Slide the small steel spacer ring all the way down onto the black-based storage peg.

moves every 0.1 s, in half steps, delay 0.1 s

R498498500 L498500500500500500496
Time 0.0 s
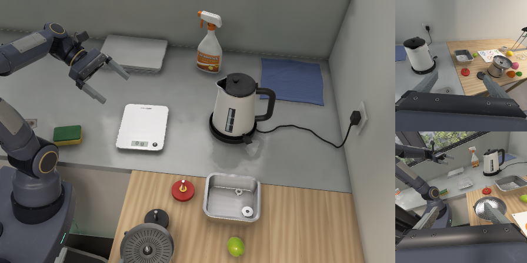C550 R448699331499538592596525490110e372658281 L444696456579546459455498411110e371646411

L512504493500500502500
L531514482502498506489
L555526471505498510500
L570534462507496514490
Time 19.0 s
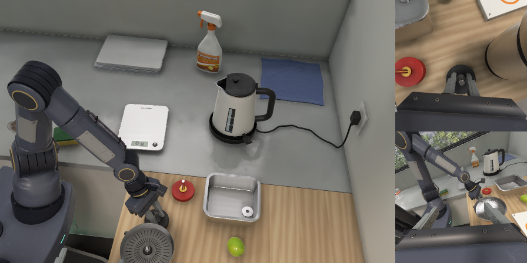C550 R448699330499538592596525490110e372658281 L476766387534592479446501416034e410650410

hold
L494486502500500500508
L488462507
L481436511500500500512
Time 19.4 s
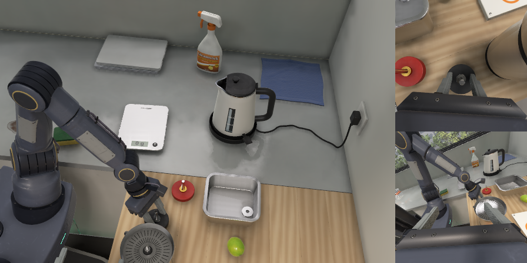C550 R448699330499538592596525490110e372658281 L475765387534592479446500416044e406649410

L475418515
L473410515500500500509
L475416515
L479428513500500500505
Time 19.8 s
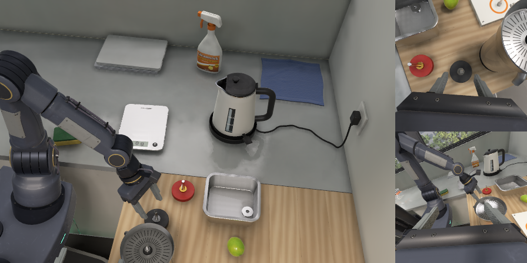C550 R448699330499538593596525491110e372658281 L471751389534592479446500416065e393646415

L485446511e452498509
L490462507
L494482504
hold
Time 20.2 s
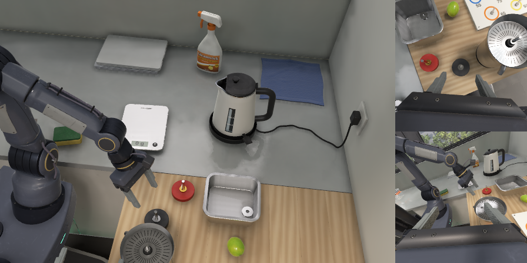C550 R448699330499538593596525491110e372658281 L468739391534592479446500416070e382645419

hold
hold
hold
hold
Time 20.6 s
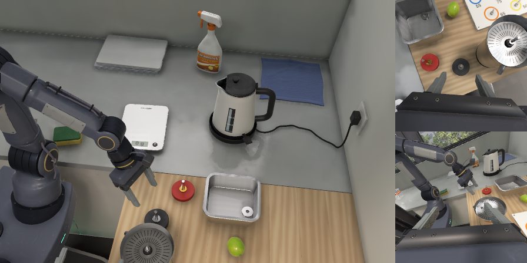C550 R448699330499538592596525490110e372658281 L468738392533592479446500416070e382645419

hold
hold
hold
hold
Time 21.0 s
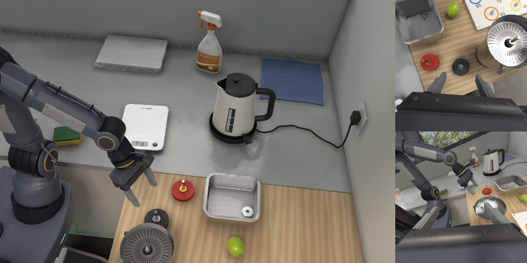C550 R448699330499538592596525490110e372658281 L468738392533592479446500416070e382645419

hold
hold
hold
hold
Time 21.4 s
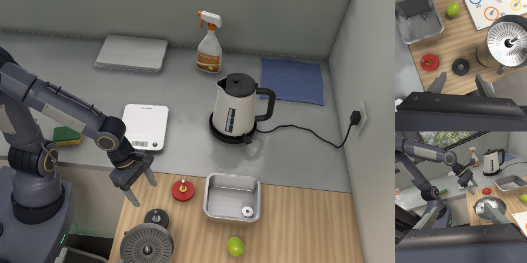C550 R448699330499538592596525490110e372658281 L468738392533592479446500416070e382645419

done
